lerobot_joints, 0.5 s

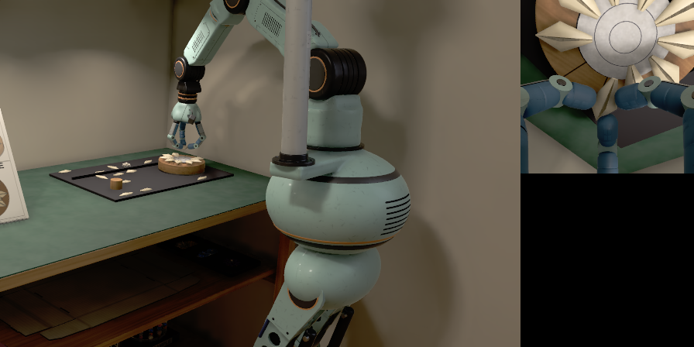R joints 12 54 78 -1 41 -38, 590 -133 66, 4 -3 -100, 90 44 2, 19, tips 0 -19 132, 14 7 132, -15 9 132. Torso joints 314. Base. Camera -804 1252 518, 60 -76 -25, -77 -63 9
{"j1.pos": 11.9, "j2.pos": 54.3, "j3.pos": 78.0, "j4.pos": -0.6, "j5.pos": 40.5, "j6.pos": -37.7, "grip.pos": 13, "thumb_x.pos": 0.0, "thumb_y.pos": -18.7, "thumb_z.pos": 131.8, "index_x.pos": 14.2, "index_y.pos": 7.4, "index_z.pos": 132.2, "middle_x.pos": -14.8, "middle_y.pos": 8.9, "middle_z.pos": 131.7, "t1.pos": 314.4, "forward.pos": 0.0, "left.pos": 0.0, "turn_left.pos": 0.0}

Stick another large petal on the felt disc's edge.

{"j1.pos": 11.7, "j2.pos": 55.4, "j3.pos": 77.5, "j4.pos": -1.2, "j5.pos": 40.2, "j6.pos": -38.1, "grip.pos": 3, "thumb_x.pos": 0.0, "thumb_y.pos": -15.7, "thumb_z.pos": 130.9, "index_x.pos": 11.2, "index_y.pos": 4.4, "index_z.pos": 129.2, "middle_x.pos": -12.8, "middle_y.pos": 5.9, "middle_z.pos": 129.7, "t1.pos": 314.4, "forward.pos": -0.2, "left.pos": 0.0, "turn_left.pos": 0.0}
